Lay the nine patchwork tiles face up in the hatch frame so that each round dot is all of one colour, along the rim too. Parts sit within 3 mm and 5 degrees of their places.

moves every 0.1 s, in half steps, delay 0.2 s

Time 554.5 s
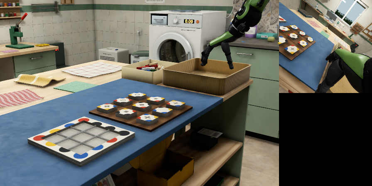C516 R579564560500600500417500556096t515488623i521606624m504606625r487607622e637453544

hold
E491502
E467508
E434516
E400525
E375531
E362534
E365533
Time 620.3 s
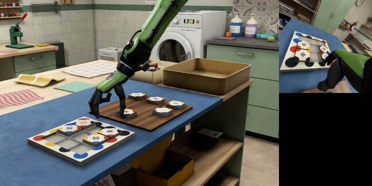C516 R477590495501600496407500465067t515506624i524588626m507588626r490541566e542486520

R567496590494466492500
R573498586494470496500
R575496584496472500500
R577496582498476502500
R577494582500478504500
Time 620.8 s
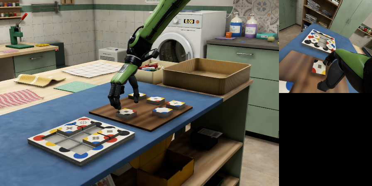C516 R492590518512599493423505436067t515506624i524588626m507588626r490541566e547487523

R576494578500478506500
R568494568500482508500
R557494555500486508500
R542494538502488506500
R529494524502492504500
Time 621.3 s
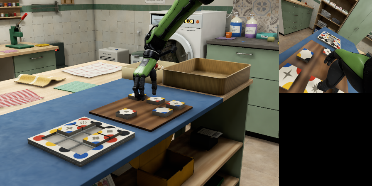C516 R512588540508600494438500421067t515506624i524588626m507588626r490541566e558493527

R515496511
R506500504
R502500500500500500500
hold
hold
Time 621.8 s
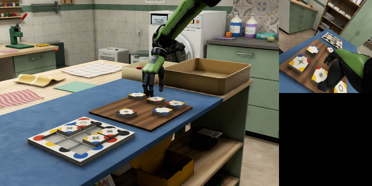C516 R517587545505600495442499418067t515506624i524588626m507588626r490541566e560494527

R502510500502500504500
R502522500506500506500
R504530498508500508500
R502530498508500508500
R502524500506502508500
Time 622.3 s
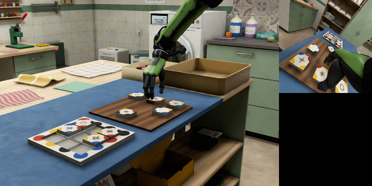C516 R517590545502600498442500418067t515506624i524588626m507588626r490541566e561495527

R500516500504502506500
R500508500
hold
hold
hold
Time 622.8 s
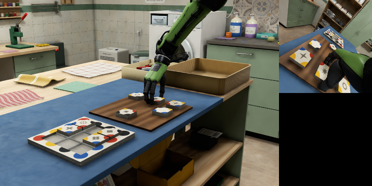C516 R517595545498600502442500419067t515506624i524588626m507588626r490541566e563497527

Rt500509500i500492500m500491500
Rt500512500i500489500m500488500
Rt500512500i500489500m500488500
Rt500502500i499500500m500499499
Rt501514498i499496499m499495498r500500498
Rt502526495i499490498m499489496r500500497
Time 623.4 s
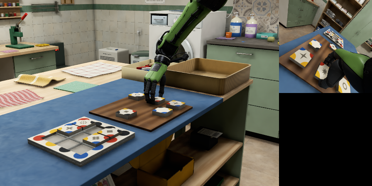C516 R517595545498600502442500419051t515513625i524579626m507579626r490541566e563497527

Rt502530493i499486498m499486496
Rr500500497
R500492500498500498500t502531492i499483497m500483496r500500497
R498482500496500496500
R496470500494500492500t502531492r500501497
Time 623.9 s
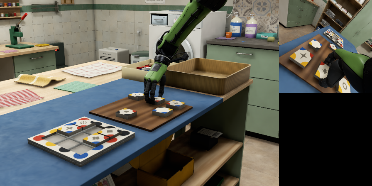C516 R517595545498600502442500419048t515516624i524579625m506579625r490541562e563497527

R492460500491500490500
R477462491489504491500
R457476476492508494500r500501497
R436492462496512498500
R421502452498516500500
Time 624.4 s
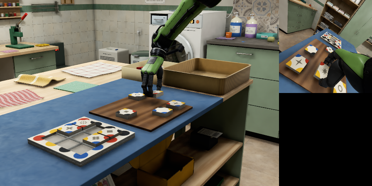C516 R513587543505600494439498420048t515516624i524579625m507579625r490542558e558494526

R411506443500520504500
R402506437500524506500
R396504434501526510500
R394502430501528514500
R394502426501532516500t502530493i498485498m499484496r500501500
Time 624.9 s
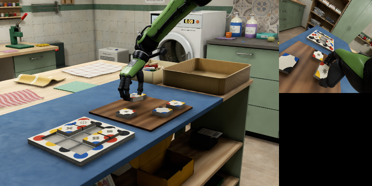C516 R492588530502600493427496431048t515516624i524579625m507579625r490542556e552493524

R397502422499536518500
R399500420499540520500
R403498415499546522500
R409496409499552522500
R412496403497558524500
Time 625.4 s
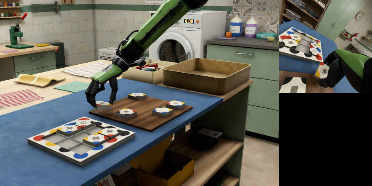C516 R463588508483598495410483461048t515516624i524579625m506579625r490543556e546496518

R420498400499562520500
R430502400499566512500
R440502399498568498500
R448500399495568486500t502529493
R456494402491564474500m500485496
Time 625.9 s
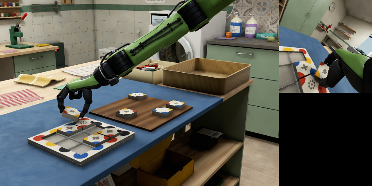C516 R444588484472596507405471515048t515516624i524579625m506579625r490543556e543518501

R469490412486556469500
R484486425486546469500
R495486446489534477500
R500490468491520484500
R501494486
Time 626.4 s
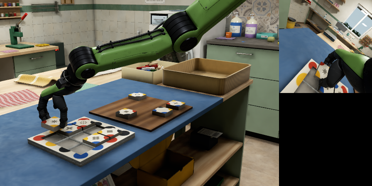C516 R437586463499600505419496558048t515516624i524579625m507579625r490543556e528522468

hold
R502500500500500500500
hold
R502504500498500502500
R502518498496500504500
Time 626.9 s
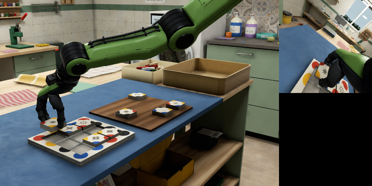C516 R438586461502600503421500561048t515516624i524579625m507579625r490543556e527521465

R504530498494500504500
R504534500494500504500
R500528500494500502500
R500520500
R498510500
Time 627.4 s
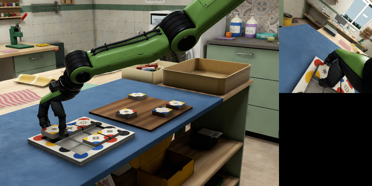C516 R438592461499600499421500561048t515516624i524579625m507579625r490543556e528522464

R500504500
hold
hold
hold
R500500500t501518497i499491499m499491498
Rt500503500i500499500m500498500
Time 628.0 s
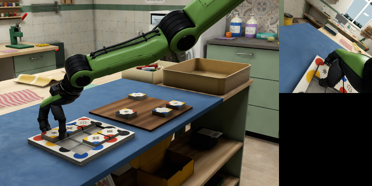C516 R438594461499600498421501561048t515515624i524579625m507579625r490543556e527522463

Rt500499500i500501500m500501500
Rt500498500i500503500m500503500
Rt500497500i500504500m500504500
Rt500493500i500506500m500506500r500499501
R500500500500500500500t500492500i500507500m500506500r500499505
Rt500495500i500504500m500504500r500499505
Ri500501500r500499505
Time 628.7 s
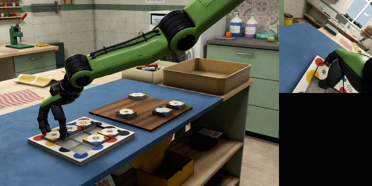C516 R438594461499600498421501561058t514510625i524584626m507584626r490543556e527522463

Rt501500500r500499505
R502496498r500499504
R502486498502500500500r500499503
R498478504504498502500t500501500
R493476518506492508500
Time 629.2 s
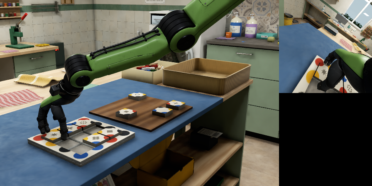C516 R438593460499600498421501561067t515506625i524588626m507588626r490541565e527522464

R488482535507486516500
R483490553509476522500
R486494567512466527500
R493492581512452533500
R509492590514442533500
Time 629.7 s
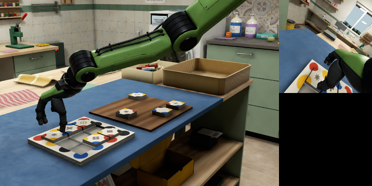C516 R435589467490599503416490553066t515506625i524587626m507588626r490540566e530523472

R533492592515432525500
R555494589515426515500
R579496578512424503500
R596500565510426491500
R609500552509430481500
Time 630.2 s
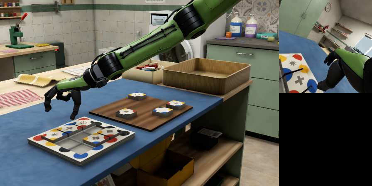C516 R439587489465594502406465501066t515506625i524587626m507588626r490540566e542516501

R615498546507434474500
R618492539504438470500
R616486536504442466500
R608482528504448466500
R593480521502456468500
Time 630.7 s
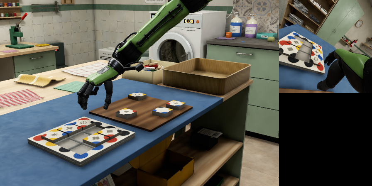C516 R469587503486599491422483439066t515506625i524587626m507588626r490540566e545492520

R569482514501470474500
R545486510501480482500
R522492505501490490500
hold
hold
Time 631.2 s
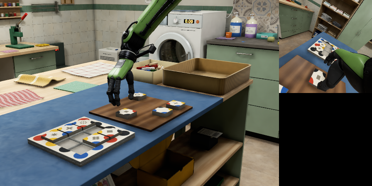C516 R489583508510599492442500418066t515506625i524587626m507588626r490540566e541483520

hold
R500504500
R500514500e500514500
R500524500e500526500
R500524500e500526500
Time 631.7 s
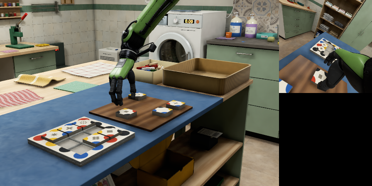C516 R489584508511599493443500418066t515506625i524587626m507588626r490540566e541484520

R500514500e500514500
hold
hold
R502510500504500506500
R502522500507502510500
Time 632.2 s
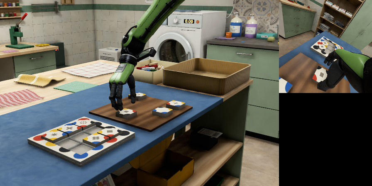C516 R489587508512599492443500418066t515506625i524587626m507588626r490540566e541487520

R502530500509502512500
R502530500509502514500
R502524498507500512500
R502516498504500508500
hold
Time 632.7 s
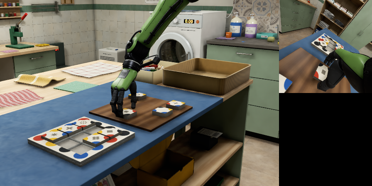C516 R489594508503600498442500419066t515506625i524587626m507588626r490540566e544489521

hold
hold
R500500500t500508500i500493500m500492500
Rt500511500i500489500m500488500
Rt500511500i500489500m500488500
Rt500501500i500499500m500499500
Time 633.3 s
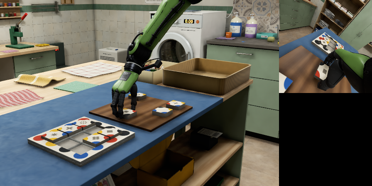C516 R489595508500600500442500419058t515510625i524583626m507583626r490540566e545491522

Rt501513498i499497499m499496498r500500498
Rt502525495i499491498m499490496r500500497
Rt502530493i499486498m499486496
Rr500500497
R498494500500500498500t501531492i499482497m500482495r500500497
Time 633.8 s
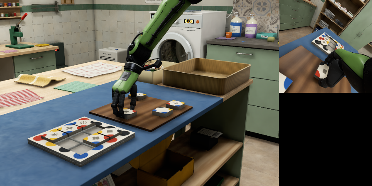C516 R489595508500600500442500419049t516516624i523580625m506579625r490540563e545491522

R496484500496500494500
R490474503491502490500r500501497
R484464505489506489500
R466466508490516493500
R444478509490532503500i498484497m499483496r500501498
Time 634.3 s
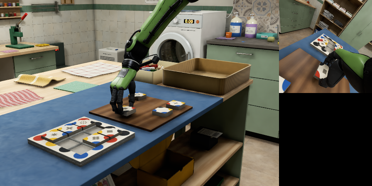C516 R488590509506600495440499420048t515515624i524578625m507579625r490541559e543489521

R424492510491548513500
R408500511491558519500
R395502512491568523500t503530493m500484496r500501499
R385500515489578527500
R383498513487584527500
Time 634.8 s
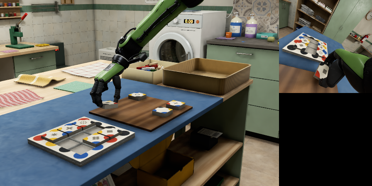C516 R470587511494599487416488446048t515515624i523578625m506579625r490542557e543494520

R388496508487588525500t502529493i499485498m499485496
R400496500485590521500
R415496493483590517500
R431498486481590511500t502528493
R447498481478590505500
